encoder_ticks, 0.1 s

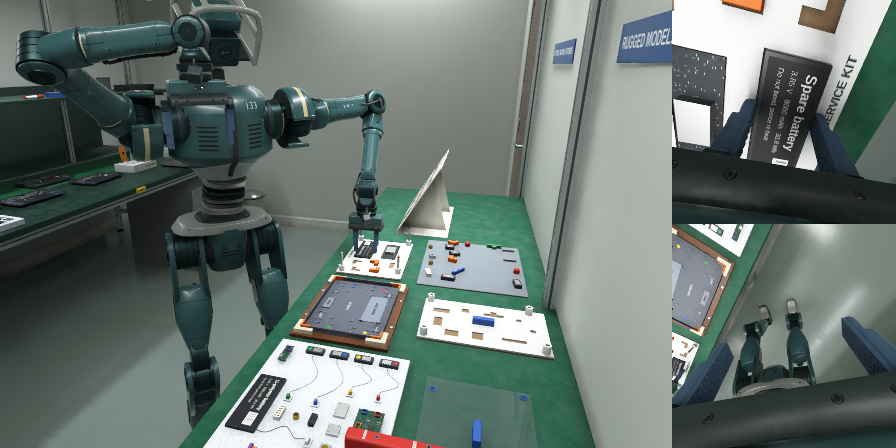R joints 130 37 -100 103 -56 97 -115, 392 -141 465, 0 0 -100, 0 -100 0, 110. L joints 62 106 -128 124 -135 35 -5, 117 441 21, 0 0 -100, -70 -72 0, 55. Torso joints 485. Base. Camera 1384 -361 616, -83 45 -32, 48 88 0
3527,2472,906,3217,1409,3155,736,110,2752,3253,589,3462,517,2448,1993,55,485,0,0,2048

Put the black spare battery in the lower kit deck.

3527,2472,906,3216,1409,3155,736,110,2753,3251,586,3460,515,2446,1995,65,485,0,0,2048
